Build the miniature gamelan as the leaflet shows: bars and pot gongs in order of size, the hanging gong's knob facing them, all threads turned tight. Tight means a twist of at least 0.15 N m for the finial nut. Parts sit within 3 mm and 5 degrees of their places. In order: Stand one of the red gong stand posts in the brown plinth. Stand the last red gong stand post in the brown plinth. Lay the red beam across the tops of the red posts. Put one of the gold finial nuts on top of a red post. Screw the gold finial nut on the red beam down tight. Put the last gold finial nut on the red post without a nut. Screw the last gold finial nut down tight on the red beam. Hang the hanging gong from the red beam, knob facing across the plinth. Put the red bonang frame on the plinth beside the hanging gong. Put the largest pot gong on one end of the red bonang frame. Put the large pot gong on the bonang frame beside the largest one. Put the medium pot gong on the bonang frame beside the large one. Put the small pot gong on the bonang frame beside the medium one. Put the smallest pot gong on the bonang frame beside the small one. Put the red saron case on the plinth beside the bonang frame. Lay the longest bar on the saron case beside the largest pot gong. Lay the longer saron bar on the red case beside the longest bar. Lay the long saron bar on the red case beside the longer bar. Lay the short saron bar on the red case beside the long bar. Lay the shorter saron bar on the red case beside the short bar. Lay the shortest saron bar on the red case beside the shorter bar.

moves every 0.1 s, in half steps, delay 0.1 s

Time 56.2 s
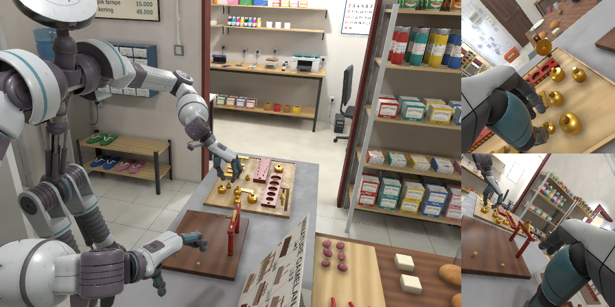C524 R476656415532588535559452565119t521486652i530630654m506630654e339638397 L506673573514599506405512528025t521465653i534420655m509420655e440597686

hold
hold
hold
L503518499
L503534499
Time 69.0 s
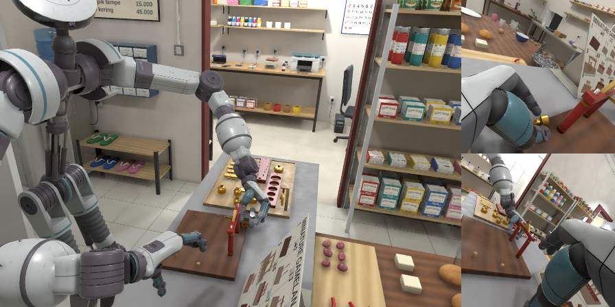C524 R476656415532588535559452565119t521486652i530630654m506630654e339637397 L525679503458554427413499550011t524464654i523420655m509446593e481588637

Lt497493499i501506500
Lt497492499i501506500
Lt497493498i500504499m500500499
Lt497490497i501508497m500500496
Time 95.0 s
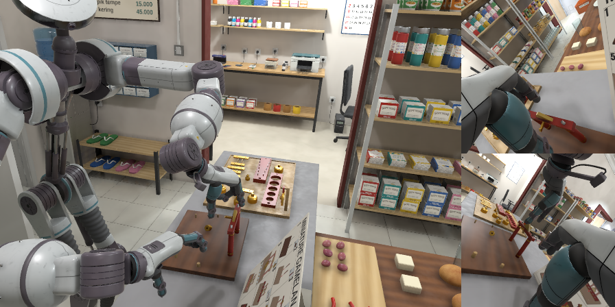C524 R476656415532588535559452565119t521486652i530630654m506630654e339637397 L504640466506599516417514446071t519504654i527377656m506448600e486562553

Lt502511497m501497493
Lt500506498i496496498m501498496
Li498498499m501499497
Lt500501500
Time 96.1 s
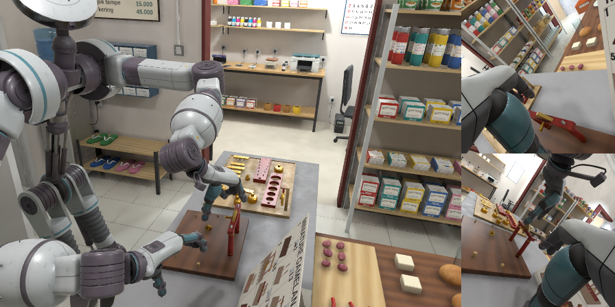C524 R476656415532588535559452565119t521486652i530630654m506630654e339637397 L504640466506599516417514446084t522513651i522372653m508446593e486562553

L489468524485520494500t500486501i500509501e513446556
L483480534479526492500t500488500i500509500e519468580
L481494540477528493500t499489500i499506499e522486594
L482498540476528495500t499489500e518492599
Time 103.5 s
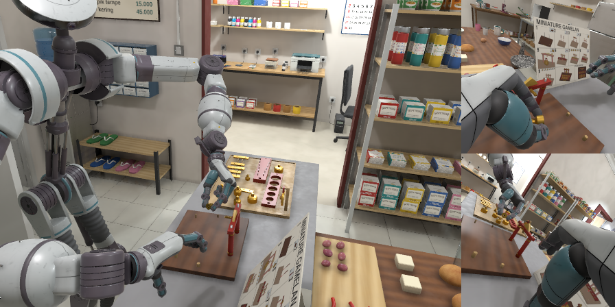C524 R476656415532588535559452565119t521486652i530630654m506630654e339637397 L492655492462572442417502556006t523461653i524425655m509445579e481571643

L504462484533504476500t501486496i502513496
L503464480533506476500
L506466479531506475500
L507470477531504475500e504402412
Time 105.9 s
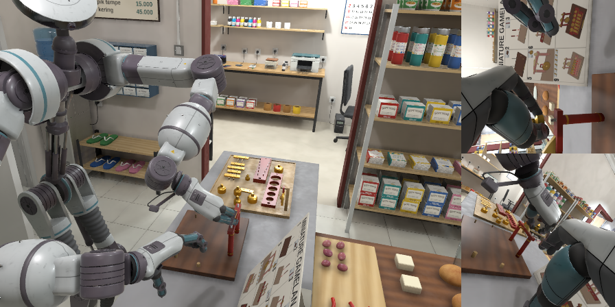C524 R476656415532588535559452565119t521486652i530630654m506630654e339637397 L508647460562563546435509575005t524460653i524425655m509445578e486558553

Lt500494498i500507498
Lt500495498i500506498
Lm500500501
Lt500494499
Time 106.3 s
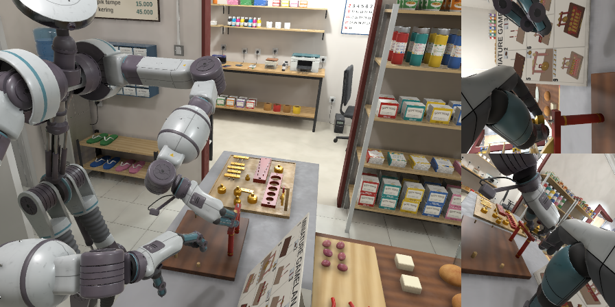C524 R476656415532588535559452565119t521486652i530630654m506630654e339637397 L508648460564562546436510576006t524461653i524425655m509445579e485559552

hold
L498502499503500499500
L498510499507498498500
L498512499509498499500
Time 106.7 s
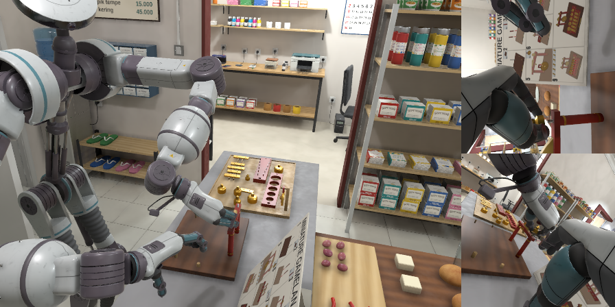C524 R476656415532588535559452565119t521486652i530630654m506630654e339637397 L508649460564561547435509576006t524461654i524425654m509445579e485560551

L500508500
hold
hold
hold
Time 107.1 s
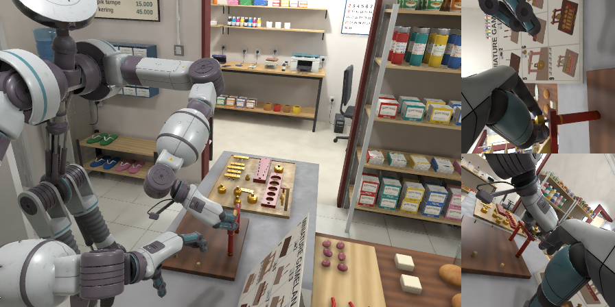C524 R476656415532588535559452565119t521486652i530630654m506630654e339637397 L508650460564559549435507576006t524461654i524425654m509445579e485560550

hold
hold
L498504499e501510503
L500506500e503520508
L499508502e505526510
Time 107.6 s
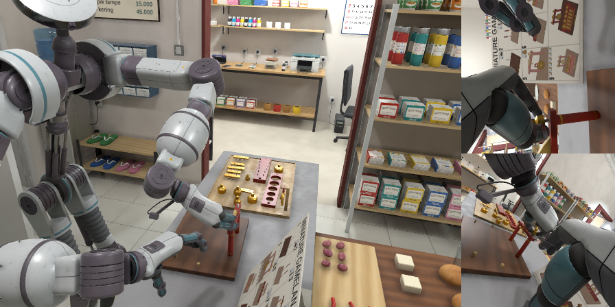C524 R476656415532588535559452565119t521486652i530630654m506630654e339637397 L508651460564559549435507576006t524461654i524425654m509445579e485561550

L501508503t501493498e503526510
L500506500i501505499e502518507
L500504500i501506498
hold
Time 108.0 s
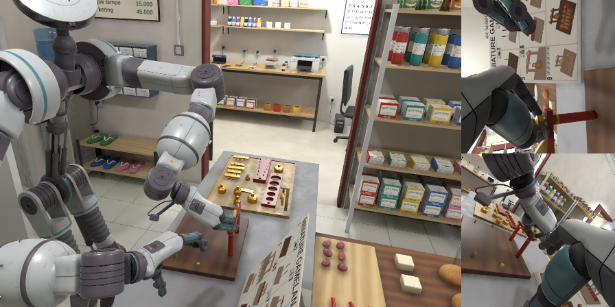C524 R476656415532588535559452565119t521486652i530630654m506630654e339637397 L508652461564560549435507576006t524461653i524425655m509445579e485566552

Lt500494499
Li501506499
hold
Lt500496499i500505499
Lt500499499i500502499
Lt500501500i500500499
Li500499500
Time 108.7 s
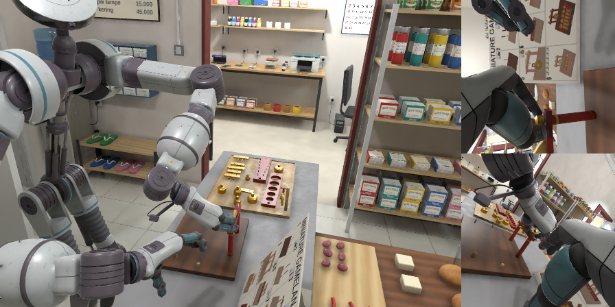C524 R476656415532588535559452565119t521486652i530630654m506630654e339637397 L508652461564559549435507576007t523461653i524424655m509445579e485566552

Lt500501500i500499500
Li500499500
Lt501503500i500497500
Lt500507500i499493500m500500502
Lt499506500m500503505
Lm500502509
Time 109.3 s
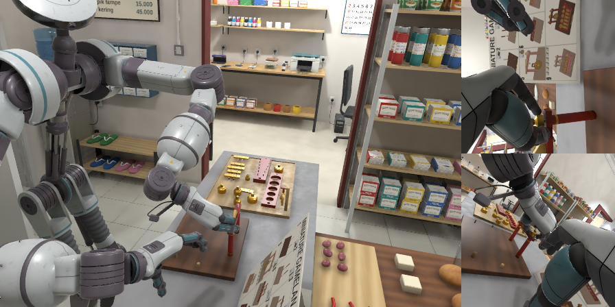C524 R476656415532588535559452565119t521486652i530630654m506630654e339637397 L508652461564559549435507576015t523467653i523418655m509445581e485566552

Lt499501500m500501509
Li500499500m500500503
Lt499500500m500500503
L500494500t499500500m500500503
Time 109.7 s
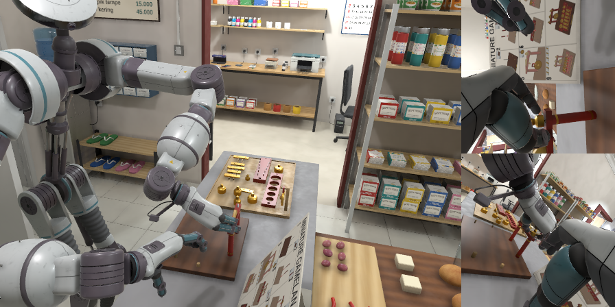C524 R476656415532588535559452565119t521486652i530630654m506630654e339637397 L508652461564559549435507576018t522469653i523415655m509447589e485566552

L500488500
L500478500m500499502
L500470500
L500464500m500499501
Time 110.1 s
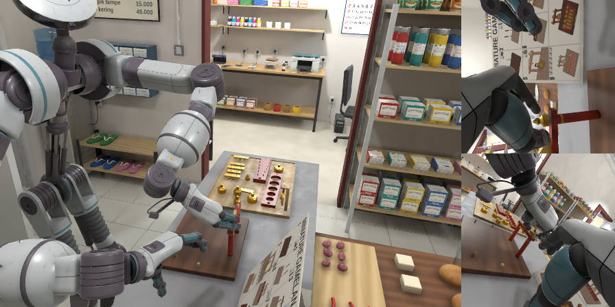C524 R476656415532588535559452565119t521486652i530630654m506630654e339637397 L508649461564559549435507576018t521469653i523415655m509447592e486565552

L500464500e501472503
L500476500e500480500
hold
hold
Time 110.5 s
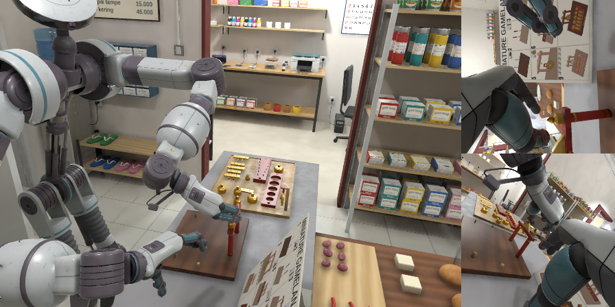C524 R476656415532588535559452565119t521486652i530630654m506630654e339638397 L508643461564560549435507576019t521469653i523415655m509446593e486560553

hold
hold
Lt500505501i500493502m499500505
Lt499518502i502483502m499497523
Lt500533501i505470501m498473550
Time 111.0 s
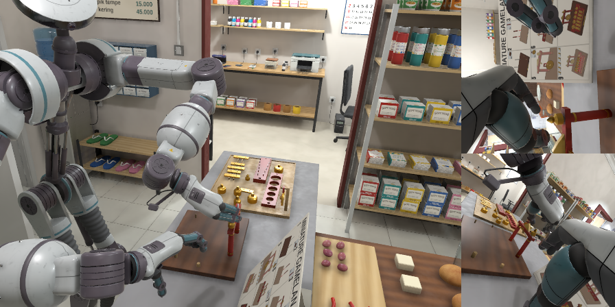C524 R476656415532588535559452565119t521486652i530630654m506630654e339638397 L508643461564559549435507576020t521470654i523413655m509446594e486560553

Lt500535498i509466498m497434553
Lt501525497i507477498m501436535
Lt500514497i506487497m503457510
Lm503479500
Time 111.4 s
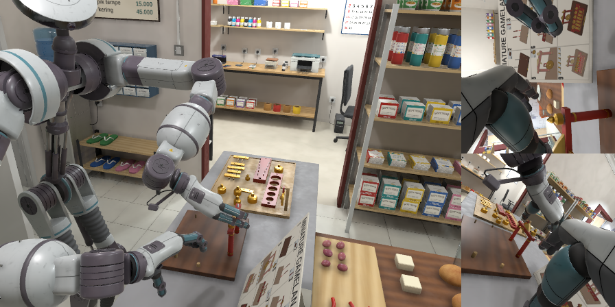C524 R476656415532588535559452565119t521486652i530630654m506630654e339638397 L508643461564559549435507576104t521507654i531375655m506390654e486560553

hold
L500500500500498500500t500499501i500503501m500503500
L503496499496486505500t500496501i500508501m500511500
L505494498492472510500t500492501i500511501m500512500
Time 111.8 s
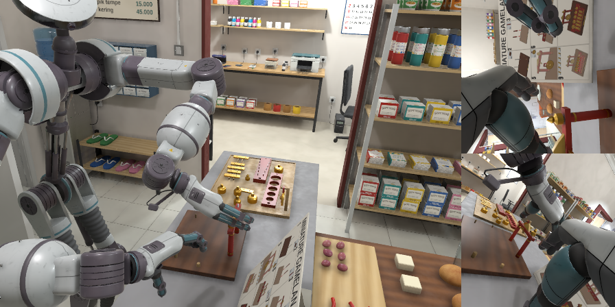C524 R476656415532588535559452565119t521486652i530630654m506630654e339638397 L508643461563560550434507575119t521513652i533373654m509375655e486561553

L506492496489466511500t500490501i500510500m500510500
L504494495490466509500t500489501i500509500m500509500
L505492498490466509500i500510500m500510500e491516479
L504494500488466508500t500496499i500510500m500511500e492534486
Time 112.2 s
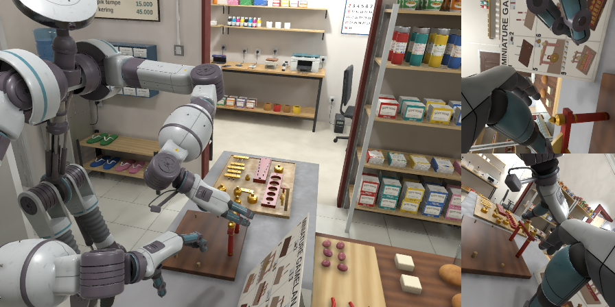C524 R476656415532588535559452565119t521486652i530630654m506630654e339637397 L508642460546567558419506558096t521502655i533385655m509387655e485566550

L504492500487466506500t500498498i500510500m500511500e495552492
L504498501487466506500t500495499i500510500m500511500e494566493
L506496500488466504500t500492500i500510500m500511500e490560492
L506494500488466504500t500490500i500511500m500511500
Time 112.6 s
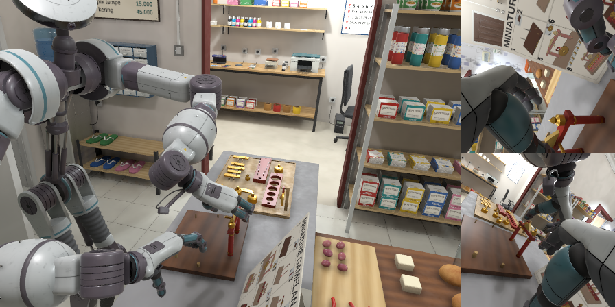C524 R476656415532588535559452565119t521486652i530630654m506630654e339638397 L508641461526575560406505534076t521496653i533398655m509401655e483576548

L504496501488466504500t500489500i500511500m500511500
L504496501487466501500t500490500i500511500m500511500e494492483
L504496501487466499500t500490500i500511500m500511500e496466481
L504494501487466499500t500489500i500507500m500506500e498458482
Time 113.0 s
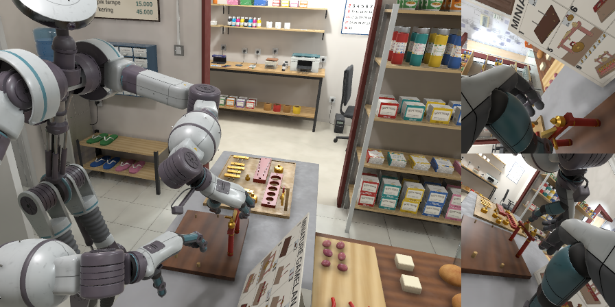C524 R476656415532588535559452565119t521486652i530630654m506630654e339637397 L509640461508582557400504508050t521483654i533412655m509415655e482581546

L504498501487466501500t500489500i500507500m500504500e499466487
L504496501485466499500t500489500e500472489
L506494502485466499500t500489500e498474493
L503498503486466497500t500496499i500502499m500502499e498478495
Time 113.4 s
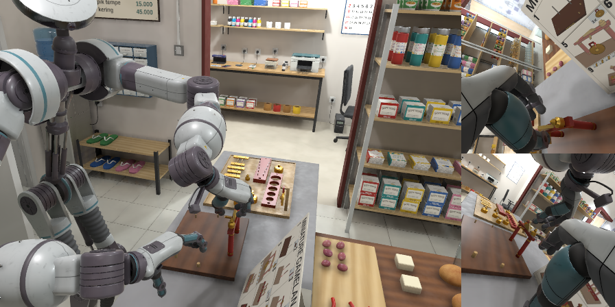C524 R476656415532588535559452565119t521486652i530630654m506630654e339638397 L509640461495587549402504482029t521471654i533421655m509422655e481573543

L503498503486466497500t501492498i500505498m500504498e498480495
L501500503487466495500t500497500i501500500m501500500e499486497
L503498503485466494500t500497500i501500500m501500500e501486498
L501500503487466495500t500494499i500501500m500502500e500488500
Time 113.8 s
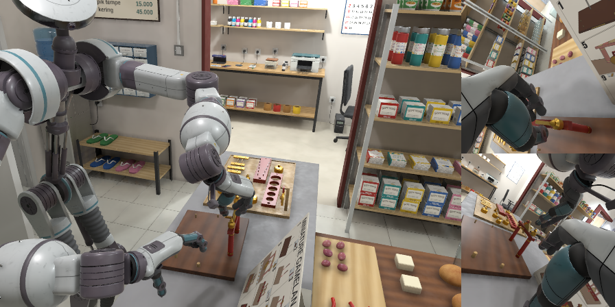C524 R476656415532588535559452565119t521486652i530630654m506630654e339638397 L509640461485593535411503454017t522462653i534424654m509424654e481568542

L501500503488466493500t499500500i500498500m500499500e500490500
L499504504488466491500e500496500
L500502504488466491500t500503501e499494502
L501500503488466491500e500494500
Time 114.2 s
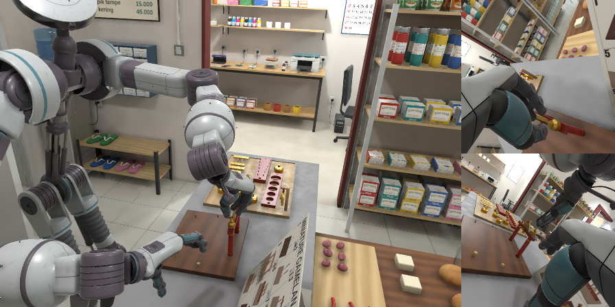C524 R476656415532588535559452565119t521486652i530630654m506630654e339638397 L509640461483596523424502435017t521460653i534423654m509424654e481567542

L501502503491466490500e500498500
L499506504491466490500e502502501
L499502502491466490500
L499502502492466488500e498498499
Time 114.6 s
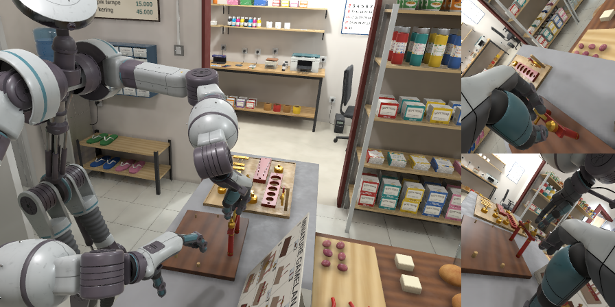C524 R476656415532588535559452565119t521486652i530630654m506630654e339637397 L509641461487599510446501416019t522462653i534422654m509423654e481567542

L499506504494466489500
L497502501494466487500e500500496
L497506501494466487500
L497506501496468488500e498500495
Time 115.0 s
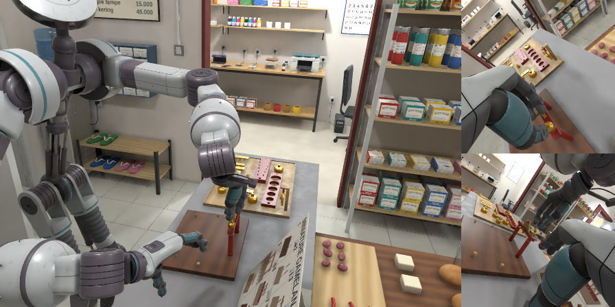C524 R476656415532588535559452565119t521486652i530630654m506630654e339637397 L509642461494600503467500406019t522462653i534422654m509423654e481567542

L499510502498480493500
L500514500
L500520500
L500516500
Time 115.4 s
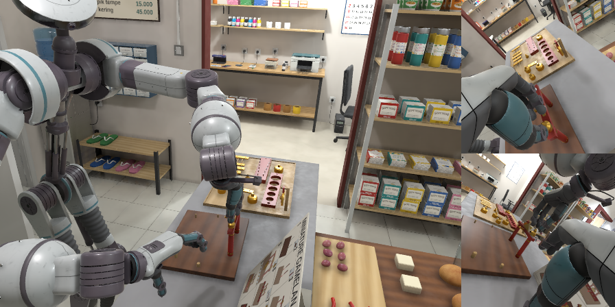C524 R476656415532588535559452565119t521486652i530630654m506630654e339637397 L509644461499600500482500402019t522462653i534422654m509423654e481568541

L500516500
L500516500
L498512499
hold
